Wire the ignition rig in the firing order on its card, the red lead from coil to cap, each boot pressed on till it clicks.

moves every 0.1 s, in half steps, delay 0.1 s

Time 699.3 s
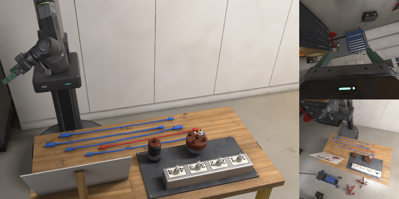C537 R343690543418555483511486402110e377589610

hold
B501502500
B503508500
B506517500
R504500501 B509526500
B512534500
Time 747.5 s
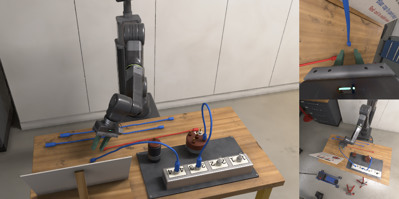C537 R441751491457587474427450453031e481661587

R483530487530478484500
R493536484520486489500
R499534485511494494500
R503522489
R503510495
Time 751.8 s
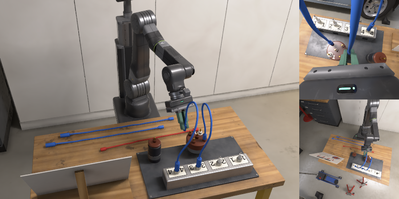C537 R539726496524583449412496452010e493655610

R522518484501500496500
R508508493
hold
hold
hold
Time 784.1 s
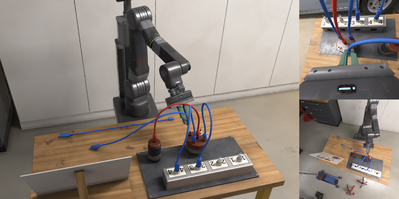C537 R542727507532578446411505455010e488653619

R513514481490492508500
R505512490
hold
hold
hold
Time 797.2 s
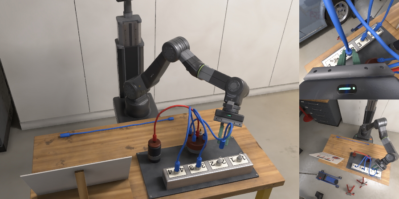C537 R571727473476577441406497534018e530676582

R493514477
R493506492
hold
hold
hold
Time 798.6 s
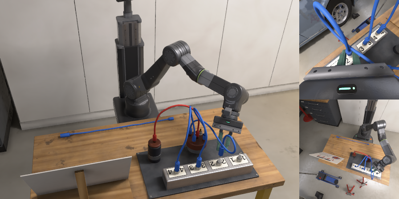C537 R570729468476577440407500536018e530679577

R496502501
R496506501499500498500
R496514501
R498520501
R498528501
R499530503
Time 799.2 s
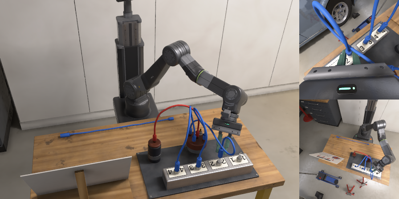C537 R570732468477577440407500536018e530679577

R499532503
R496536501
R496534501
R496532501
R496532501
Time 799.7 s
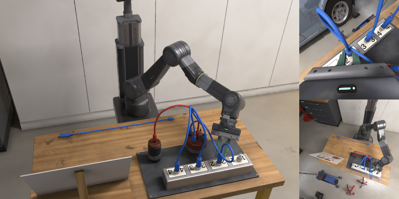C537 R570739468477576439407501536018e531679577

R496522501
R496512501
R496504501
R496500501
hold
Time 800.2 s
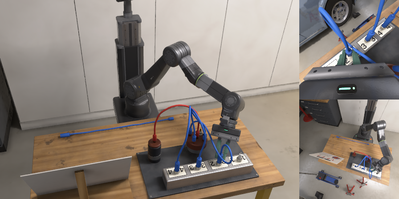C537 R570740468477576439407501536018e531680577

R496500501502500499500
hold
R496500501502500499511
hold
hold
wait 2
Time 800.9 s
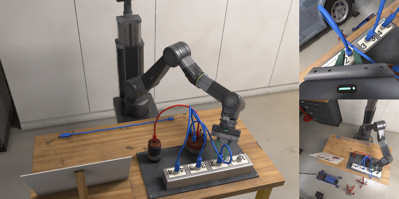C537 R570740468477577440407500536029e531680577

hold
R499496503
R502486512
R506472525
R514458550500502494500
R519454572502506487500
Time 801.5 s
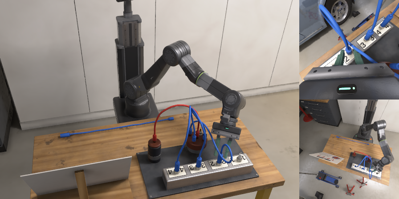C537 R570737471477577440407500536029e530678578

R516468587507512475500
R508490594510516465500
R494504592514518460500
R482510588518518458500
R470512583520516458500
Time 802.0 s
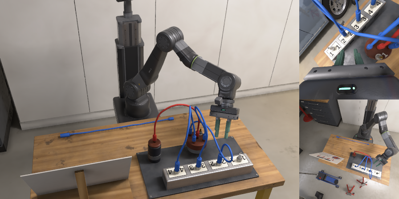C537 R574732493491585447414520547029e521666593

R463512579520514458500
R453512576522514457500
R450512573524514458504
R447514570527514462500
R444514569528512464508
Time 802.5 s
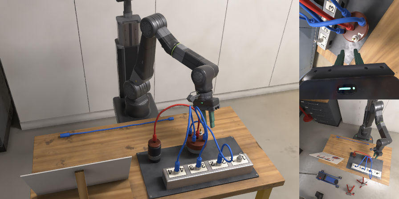C537 R564736514520591464434540564029e502656608

R442514567529512465500
R442514567531512467504
R441516565534512468500
R439514564536512469504
R436514563537512471500
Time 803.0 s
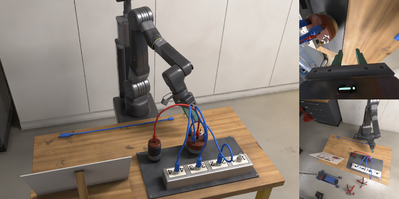C537 R547740533549586486458537583045e485653622

R436514563538510473500
R436516563538508475500
R436516561539508477500
R439524560539506479500
R446530555538504481500
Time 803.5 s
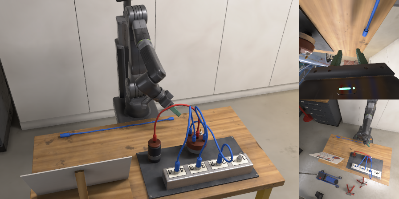C537 R530744550568572508474514595045e482653624

R468534538527502487500
R488532521515500493500
R497520511
R497508505503500501500
hold
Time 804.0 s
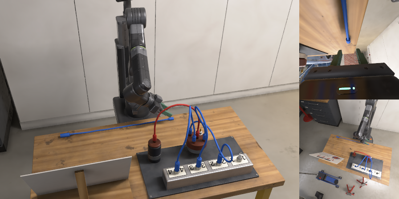C537 R524751557575564518476501597045e482653619

hold
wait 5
R502500499
hold
R502500499
hold
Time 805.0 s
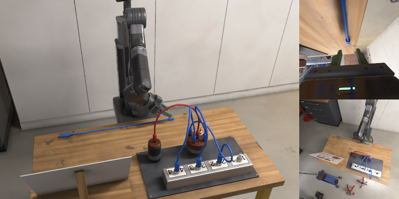C537 R525751557574564518476500597045e483653618

R500500500
R500502500500500500481
R504512501500498500500
R509524501
R511536503500496500500
R513542502
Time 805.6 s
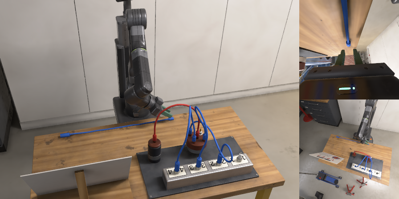C537 R526756557574564520474500597026e483654614

R511536503
R507524502
R503510501
hold
R501500502500500500474
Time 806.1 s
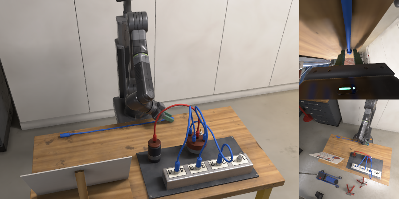C537 R528762558574564520474500596026e484654609

hold
hold
hold
R500500500
hold
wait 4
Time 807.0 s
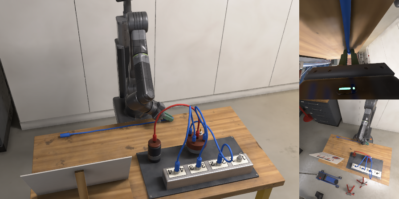C537 R528762558574564520474500596010e484654609

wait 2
R501482502
R502464499496498501500
R509450489482492504500
R515446476466484507500
R522454465454478509500
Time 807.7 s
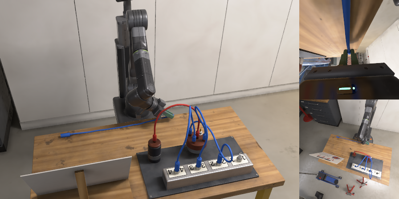C537 R529754556572567517470508595010e483653618

R524468458447474511500
R526476456446472514500
R526476456446470515500
R525476454448468515500
R525476454449468517500
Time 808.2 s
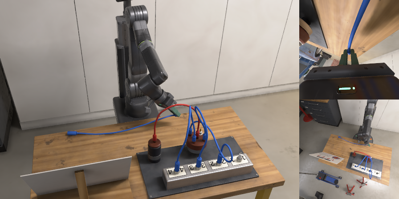C537 R535747546562579501447541574010e483653624

R525474454449468519500
R523474455450466521500
R522472453452466522500
R525472454452466522500
R525472454453466524500
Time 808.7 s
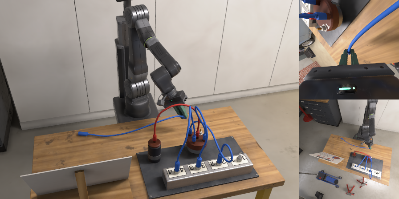C537 R542740533550585481421553530010e483653625

R525472454456466525500
R525470454456464527500
R523468455457464529500
R523468455457466531500
R523470455457466531500
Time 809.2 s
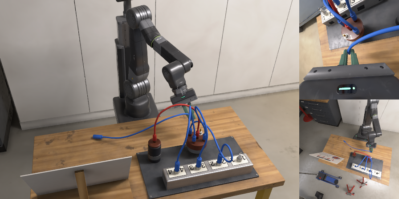C537 R548732520539583461408534482010e486653622

R526480456461470529500
R524492458468474525500
R519504467478484518500
R509514476490492508500
R505510488
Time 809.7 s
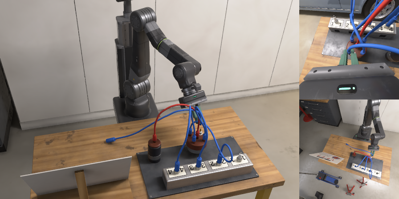C537 R555729508531577444412500452010e493654616

R501504497498500501500
hold
hold
hold
hold
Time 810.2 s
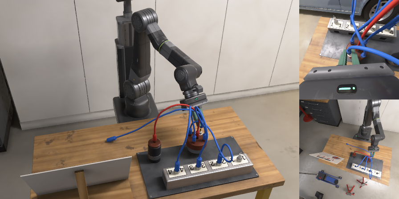C537 R556730508531576443412499452014e493654615

hold
hold
R498498501
R496498501
hold
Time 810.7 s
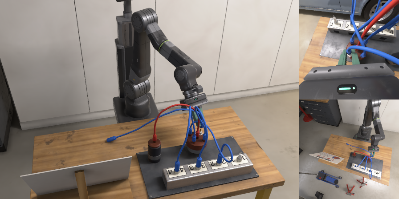C537 R556730508531576443412500452015e493654615

hold
hold
hold
hold
hold
R500502500
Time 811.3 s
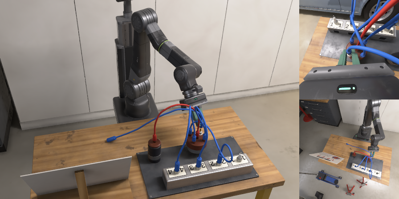C537 R555730508531576443412500452015e493654615

R499508498
R497516499
R498520501
R498524501
R498526501
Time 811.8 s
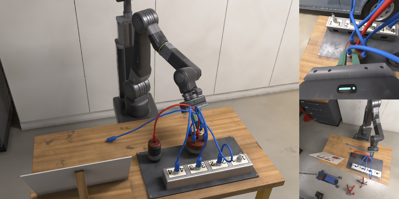C537 R555733507531576443412499452015e494654614

R499532503
R499532503
R499530503
R499522503
R499512503
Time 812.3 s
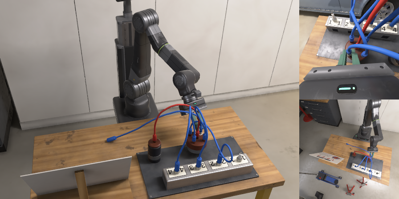C537 R555736507532574441412499452015e494654613

R499504503
R499502503
hold
hold
R499502503503500501511
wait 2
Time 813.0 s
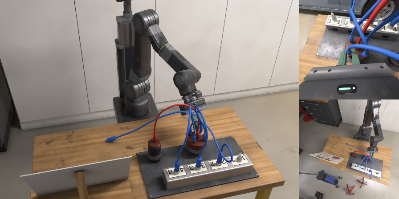C537 R555736507531576443412499452015e494654613

hold
hold
hold
R496490506
R490478516
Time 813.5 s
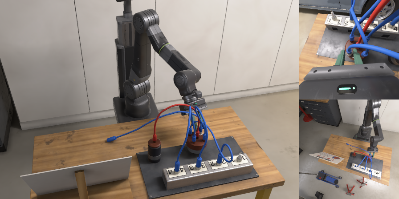C537 R555736508530577444412499452026e494654614

R476468529499500503500
R456464540497500509500
R431476541498502520500
R411504535497504530500
R397526527497504537500
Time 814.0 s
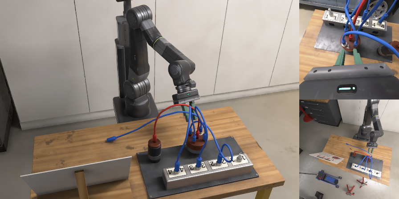C537 R544729516522578442413490453026e486653623

R393534520498502539500
R390536517498502540504
R390536517498504540500
R389532515500504538513
R389530513500502538500
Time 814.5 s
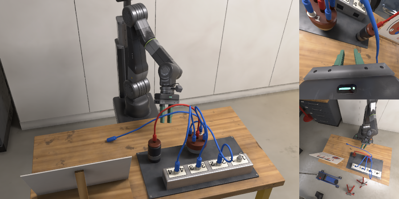C537 R515738521492580440421459455039e481652629

R389530513500502538509
R388528511500502540500
R387524509500502540508
R389522509500502540500
R391522506500502538500
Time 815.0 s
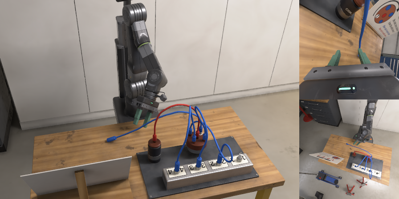C537 R485745524465572441439434456056e480652630

R394522503498502539500
R411520499498502532500
R439518495499502521500
R467514494
R487506498
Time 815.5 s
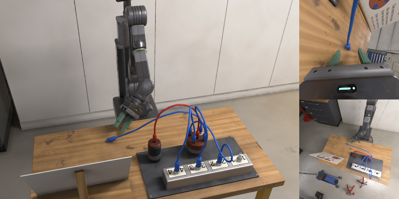C537 R463751524446560441459420457056e482653623

R496500501501500502500
R500500500
hold
hold
hold
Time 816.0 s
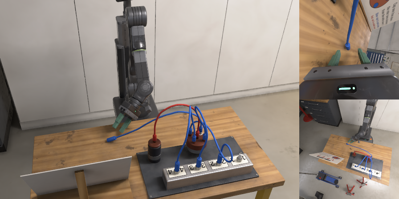C537 R462751524445559441459420457056e483653622

hold
R495500497506498500478
R492500494515496499500
R491500492525492500500
R489500493534488500500
R487506492540486500500
R484510488544484500500
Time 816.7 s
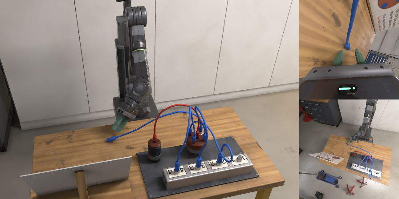C537 R460751523449569449462429441034e483653622

R482510489551482500500
R482510491552480500500
R488520489544482498500
R491530486534486500500
R496532487521492500500
